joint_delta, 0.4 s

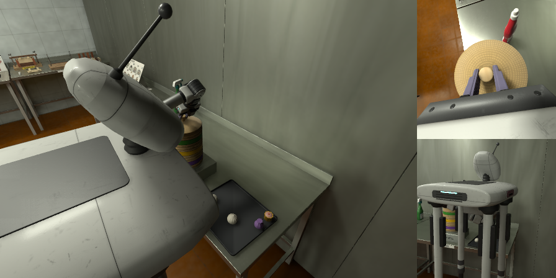R joints -104 109 71 97 103 105 95, 522 495 361, -5 56 -83, 100 8 0, 28. Torso joints 683. Base. Camera 91 -380 872, 46 69 -56, 83 -56 -1

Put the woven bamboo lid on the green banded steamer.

R499499500501500499500521 B500500500
